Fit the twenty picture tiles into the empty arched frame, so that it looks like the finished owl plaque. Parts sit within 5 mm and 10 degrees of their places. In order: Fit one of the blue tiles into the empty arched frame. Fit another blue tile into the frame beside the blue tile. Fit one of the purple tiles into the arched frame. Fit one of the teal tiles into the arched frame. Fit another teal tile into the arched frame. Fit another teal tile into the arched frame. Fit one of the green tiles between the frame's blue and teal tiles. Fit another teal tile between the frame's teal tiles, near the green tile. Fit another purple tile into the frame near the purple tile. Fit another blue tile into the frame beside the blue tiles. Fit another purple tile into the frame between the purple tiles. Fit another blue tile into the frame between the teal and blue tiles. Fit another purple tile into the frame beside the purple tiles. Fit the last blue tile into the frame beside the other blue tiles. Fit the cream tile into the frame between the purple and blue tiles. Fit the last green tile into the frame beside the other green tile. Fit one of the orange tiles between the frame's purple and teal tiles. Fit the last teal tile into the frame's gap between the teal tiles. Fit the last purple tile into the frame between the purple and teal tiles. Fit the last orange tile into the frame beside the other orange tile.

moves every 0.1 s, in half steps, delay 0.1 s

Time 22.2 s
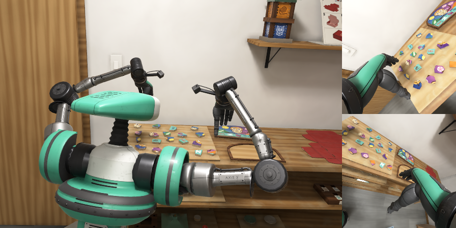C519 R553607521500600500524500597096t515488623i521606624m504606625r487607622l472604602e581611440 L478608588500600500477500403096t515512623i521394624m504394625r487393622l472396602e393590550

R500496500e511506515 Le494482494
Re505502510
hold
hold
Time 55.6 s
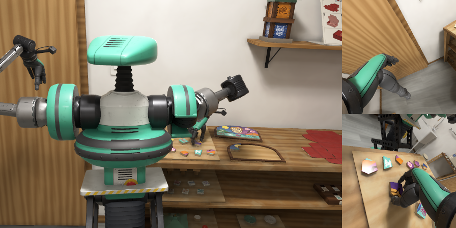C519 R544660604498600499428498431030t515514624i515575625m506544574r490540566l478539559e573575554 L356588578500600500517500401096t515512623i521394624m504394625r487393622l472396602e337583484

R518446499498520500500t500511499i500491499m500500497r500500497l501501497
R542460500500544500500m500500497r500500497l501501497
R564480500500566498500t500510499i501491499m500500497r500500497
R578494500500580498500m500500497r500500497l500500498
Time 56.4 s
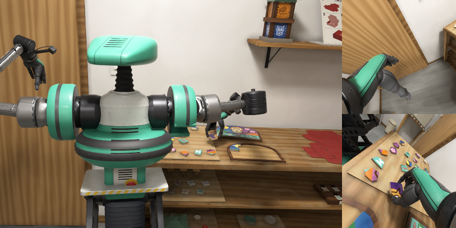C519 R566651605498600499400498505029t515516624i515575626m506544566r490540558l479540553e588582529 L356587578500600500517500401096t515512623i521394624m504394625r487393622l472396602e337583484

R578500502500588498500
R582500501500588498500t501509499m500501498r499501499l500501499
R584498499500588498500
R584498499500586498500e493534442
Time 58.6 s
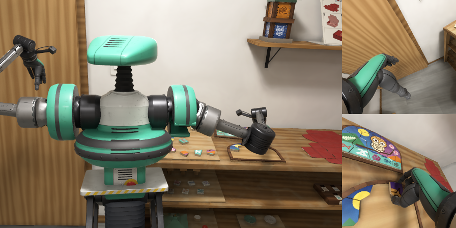C519 R622657606501600502550498586030t515515624i515575626m506545563r490542556l478542551e589608501 L356587578500600500517500401096t515512623i521394624m504394625r487393622l472396602e337583484

R500512500498498502500
R500514500
R500512504
R500506506
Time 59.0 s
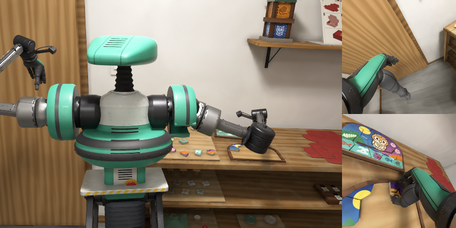C519 R622660606499600501550500587030t515515624i515575626m506545563r490542556l478542551e589608502 L356587578500600500517500401096t515512623i521394624m504394625r487393622l472396602e337583484

hold
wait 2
R500500500t500505499i500495499
R500502500t501500500i500499500
Rt500499500i500501500
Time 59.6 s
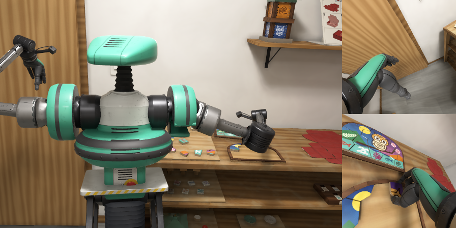C519 R622661607499600501550500587030t515515624i515575626m506545563r490542556l478542551e589608503 L356587578500600500517500401096t515512623i521394624m504394625r487393622l472396602e337583484

Rt500499500i500502500
R500496500t499498500i500502500
R500494500t500496500i500505500m500499502r500499501l500499501
R500484500t500491500i500510500m500499506r500497503l500499504
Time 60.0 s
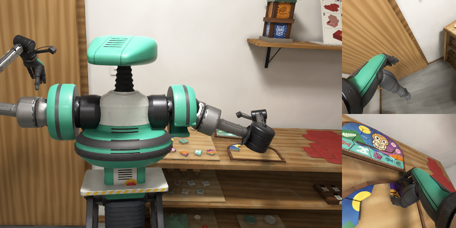C519 R622661607499600501550500587033t515514624i515577626m506545563r490542556l478542551e589608503 L356587578500600500517500401096t515512623i521394624m504394625r487393622l472396602e337583484

R498472500t500487500i500514500r500499506l500499503e502492498
R486458503500494500500i500512500m500500506r500500505l501499506e502492496
R468454508500486500500t500495500m500500506r500499503l501499504e502492498
R435466516500470500500r500500502l501499504
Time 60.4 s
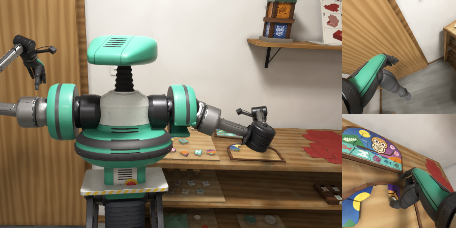C519 R621655607499600501548500587051t515501624i515591626m506544569r490540562l478540555e590607503 L356587578500600500517500401096t515512623i521394624m504394625r487393622l472396602e337582484

R401482526500454500500m500500503r500500502l500500502
R379496529500444500500r500501503
R374498531500440502500r500500502l500500501
R370500531500438502500e506480528
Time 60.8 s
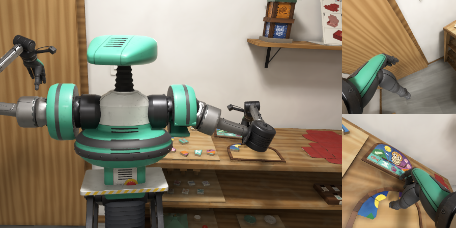C519 R603651611500600501522499598053t515500624i515593626m506544574r490540564l478539559e590606503 L356588578500600500517500401096t515512623i521394624m504394625r487393622l472396602e337582484

R370498533500438502500r500500501e508468540
R368500534500438502500e507460550
R368500534502438502500e505448558
R370498533502438502500
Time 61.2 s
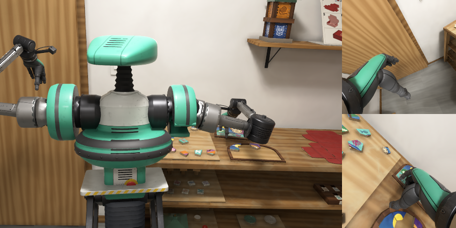C519 R576651618499600500478500598053t515500624i515593626m506544574r490540566l479539560e591601511 L356588578500600500517500401096t515512623i521394624m504394625r487393622l472396602e337583484

R370502531500438502500
R372502533502438502500
R374506533502440502500
R384514531502444500500
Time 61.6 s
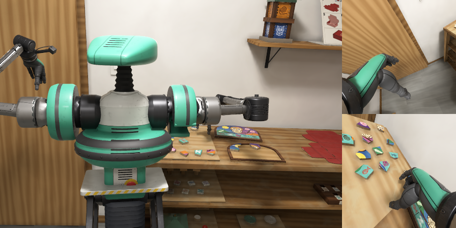C519 R550651624498600500439499579053t515500624i515593626m506544574r490540566l479539560e589584528 L356587578500600500517500401096t515512623i521394624m504394625r487393622l472396602e337583484

R393520528502450502500
R419522521502462502500
R447520513502476502500
R476514507502488502500
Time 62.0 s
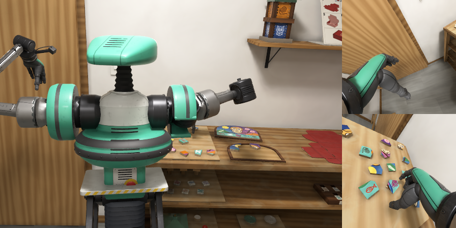C519 R528655629498600500415499553053t515500624i515593626m506544574r490540566l479539560e579575547 L356588578500600500517500401096t515512623i521394624m504394625r487393622l472396602e337583484

R492510502
hold
R500502500
hold
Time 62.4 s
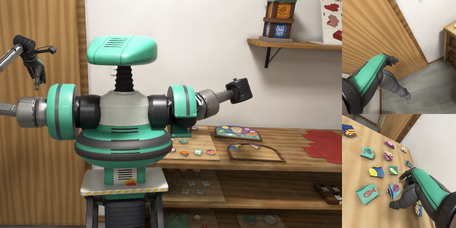C519 R525657630497600500412497548053t515500624i515593626m506544574r490540566l479539560e577576550 L356587578500600500517500401096t515512623i521394624m504394625r487393622l472396602e337583484

hold
hold
R500518498500500498500t500505500i500497500
R500534496t500511500i500491500
R500530496t500512500i500490500
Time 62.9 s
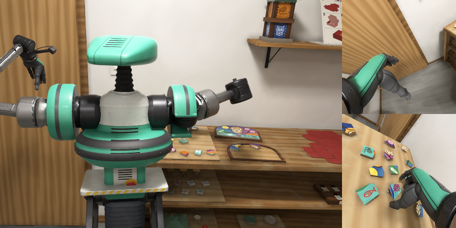C519 R524660630498600500412498548050t515503624i515591626m506544574r490540566l479539560e577576550 L356587578500600500517500401096t515512623i521394624m504394625r487393622l472396602e337583484

R500512498t500511500i500491500
Rt500510500i500490500
Rt500509500i500490500
Rt500499500i500499500
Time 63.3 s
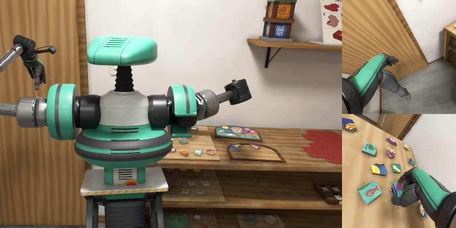C519 R524662629498600500412498548030t515517625i515578626m506544574r490540566l479539560e576578551 L356587578500600500517500401096t515512623i521394624m504394625r487393622l472396602e337583484

R500496500t500503499i500495499m500500499r500500499l500500499
R500484500t501507499i501492499m500500497r500500497l501500497
R502468500i501492499
R508452496500508500500t500509499i501492499m500500497r500500497
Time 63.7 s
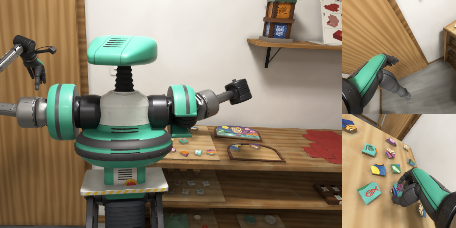C519 R524660629498600501412498548023t516520624i515573625m507544572r490540564l479539558e576577550 L356588578500600500517500401096t515512623i521394624m504394625r487393622l472396602e337583484

R519446489500520500500t500507499i500493499m500500497r500500497l500500498
R541458476498542500500t500506499i500494499m500500497r500500497l500500498
R546480471498548500500t499497501i499504501m500500502r500500502l500500502
R527494482500530500500r500499503
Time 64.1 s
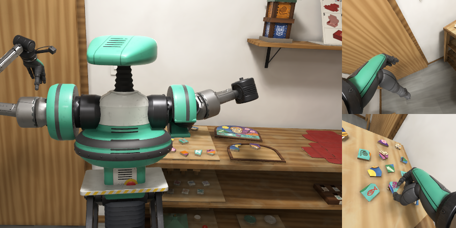C519 R531651626499600500424499565011t516528623i516565624m507544568r490540561l479539555e581574543 L356588578500600500517500401096t515512623i521394624m504394625r487393622l472396602e337583484

R508498496500510500500i499505501m500500502r500500502
Ri500501500m500500502r500500502l500500502
Rt500499500m500500502
hold
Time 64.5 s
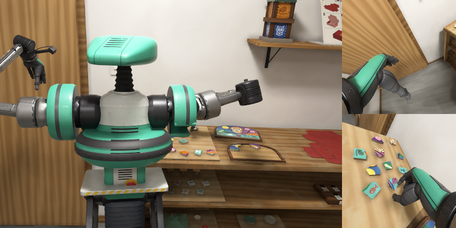C519 R533651625499600500430499571019t515523624i515571625m507544572r490540565l479539559e584574537 L356588578500600500517500401096t515512623i521394624m504394625r487393622l472396602e337583484

Rt500499500i500501500m500500502r500501501
R498504502500496500500t500493500i500506500
R490510507500490500500t500488500i500512500
R481518515500478500500t500484500i500516500
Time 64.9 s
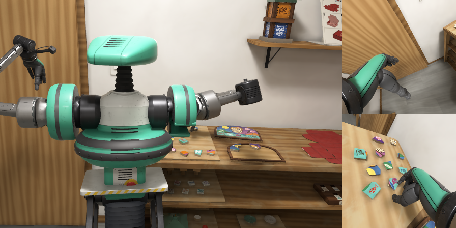C519 R532652625498600500428499570024t515520624i515574625m507544574r490540566l479539560e584574538 L356587578500600500517500401096t515512623i521394624m504394625r487393622l472396602e337583484

R471524522500466500500t500483500i500516500
R471524522502464500500i500511500
R475516519502472502500
R485508511502484502500
